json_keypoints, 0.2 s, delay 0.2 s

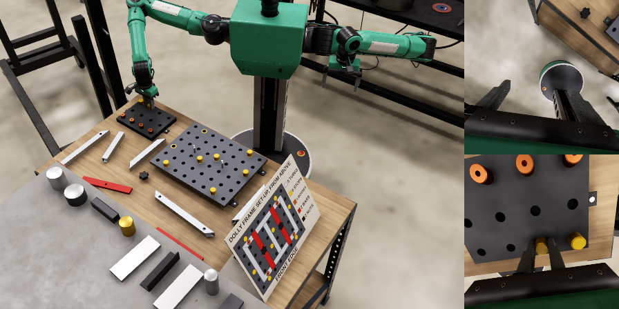R 324 -521 40, 1 1 -100, -40 -91 -1, 23. L 382 333 332, 0 0 -100, 0 -100 0, 110. Base. Camera 1780 252 1411, -66 -17 -74, -22 97 -3
{"right": {"points": [323.1, -521.3, 159.5, 332.4, -500.9, 39.7, 315.1, -540.1, 39.4]}, "left": {"points": [381.6, 333.2, 451.6, 382.1, 268.0, 331.8, 382.0, 398.0, 331.5]}, "base": [0.0, 0.0, 0.000]}

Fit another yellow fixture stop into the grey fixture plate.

{"right": {"points": [328.1, -506.5, 195.4, 333.0, -496.1, 75.5, 324.6, -515.3, 75.4]}, "left": {"points": [381.7, 333.4, 451.6, 382.1, 268.0, 331.8, 382.1, 398.0, 331.4]}}
